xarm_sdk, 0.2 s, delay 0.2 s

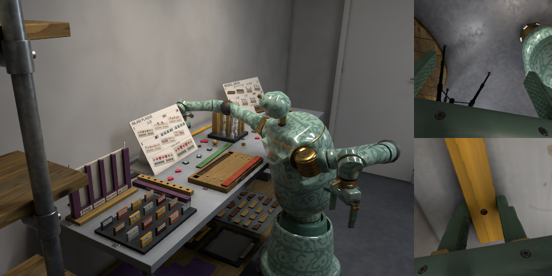R 565 -621 17, -1 -1 -100, -70 71 0, 34. L 175 562 123, 0 0 -100, 0 -100 0, 110. Base. Camera 900 1560 839, -21 -91 -35, -98 22 0
right.set_servo_cartesian([564.7, -621.0, 16.6, -179.9, -0.6, -135.3])
right.set_gripper_position(265)
left.set_servo_cartesian([175.4, 562.2, 123.0, 179.9, 0.1, 0.2])
left.set_gripper_position(850)
base.move(0.0, 0.0, 0.0)

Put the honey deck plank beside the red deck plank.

right.set_servo_cartesian([564.7, -621.0, 51.4, -179.9, -0.6, -135.3])
right.set_gripper_position(188)
left.set_servo_cartesian([175.3, 562.3, 122.9, 180.1, 0.1, 0.2])
base.move(0.2, 0.0, 0.0)
